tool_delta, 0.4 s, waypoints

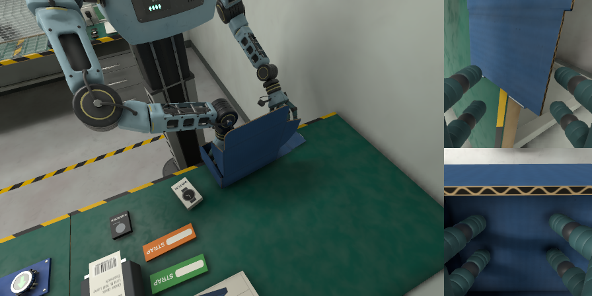R -12 641 438, 2 100 -3, 87 0 50, 54, tips 18 -35 131, 19 35 131, -19 35 131, -19 -35 131. L 235 649 618, 33 63 -70, -37 77 52, 62, tips 18 39 131, 19 -39 131, -19 -39 131, -19 39 131. Base. Camera 659, -4 79 61, 100 5 0

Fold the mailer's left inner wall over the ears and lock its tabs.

R502501511500498500505t501504500i500509502m500501500r500500499 L511437463499514483501t501501500i500499500m500500500r500500500 B500500500
